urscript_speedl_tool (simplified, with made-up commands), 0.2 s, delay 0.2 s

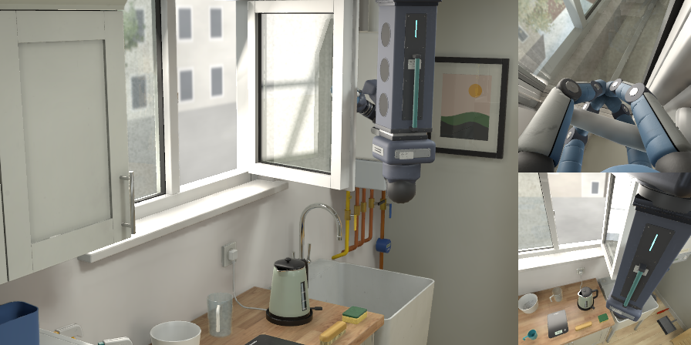R 293 285 2963, -78 -49 -39, 62 -71 -34, 1, tips 0 -6 145, 4 3 146, -2 11 142, -7 1 143. Base. Camera 1145, 0 20 98, 100 0 0

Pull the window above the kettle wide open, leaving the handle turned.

speedl(in_tool([-0.009, -0.019, -0.025, -0.02, 0.03, 0.03]), a=5)
rq_move(173)
set_thumb([0.000, -0.118, 0.016])
set_index([0.155, -0.001, 0.030])
set_middle([-0.002, 0.106, 0.026])
set_ring([-0.129, 0.005, 0.030])
set_base([0.000, 0.000, 0.00])
